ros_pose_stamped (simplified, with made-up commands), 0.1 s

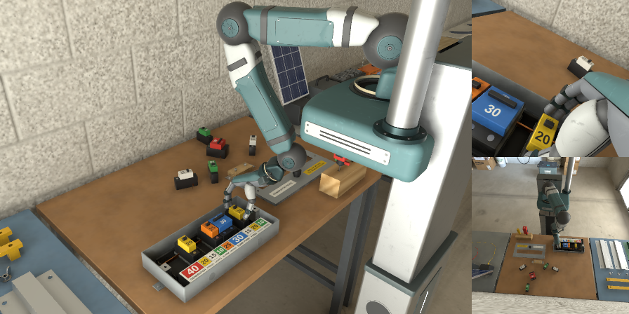R 345 149 868, 1 32 -95, 100 -1 1, 55, tips 16 11 124, 21 81 125, 4 81 125. Base. Camera -295 839 1588, 59 -63 -50, -72 -69 2
pose: {position: {x: 0.3446, y: 0.1485, z: 0.8684}, orientation: {x: -0.702, y: -0.693, z: -0.119, w: 0.113}}
gripper: {position: 0.0545}
thumb: {thumb_x: 0.0156, thumb_y: 0.0113, thumb_z: 0.1244}
index: {index_x: 0.0206, index_y: 0.0806, index_z: 0.1255}
middle: {middle_x: 0.0042, middle_y: 0.0811, middle_z: 0.1249}
base: {forward: 0.0000, left: 0.0000, turn_left: 0.000}

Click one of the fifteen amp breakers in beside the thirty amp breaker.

pose: {position: {x: 0.3446, y: 0.1487, z: 0.8692}, orientation: {x: -0.702, y: -0.693, z: -0.118, w: 0.113}}
gripper: {position: 0.0564}
thumb: {thumb_x: 0.0155, thumb_y: 0.0100, thumb_z: 0.1243}
index: {index_x: 0.0207, index_y: 0.0829, index_z: 0.1254}
middle: {middle_x: 0.0042, middle_y: 0.0819, middle_z: 0.1248}
